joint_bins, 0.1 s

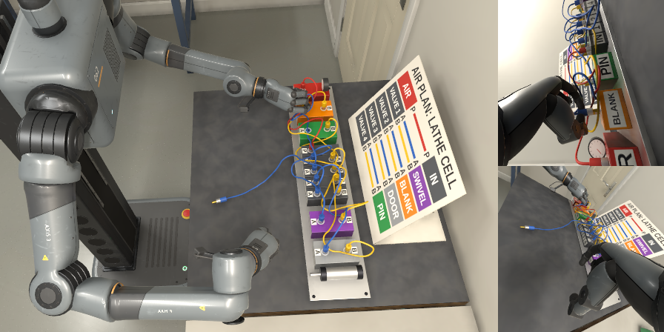R joints -10 49 11 98 -97 75 117, 439 -345 121, 0 1 -100, 57 82 1, 39, tips 17 8 115, 27 84 117, 6 44 75, -13 40 66. L joints -1 24 -18 90 -136 -1 97, 612 155 87, 87 30 -38, -43 85 -31, 1, tips 16 -33 108, 25 -55 111, 6 -46 63, -14 -43 56. Torso joints 722. Base. Camera 453 -737 1137, -2 54 -84, 100 -3 -5

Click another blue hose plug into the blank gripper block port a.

128 128 128 128 128 128 128 106 128 128 128 128 128 128 128 128 128 128 128 128 129 128 127 126 128 126 128 0 128 128 128 128 128 128 128 128 128 128 128 128 128 128 128 128
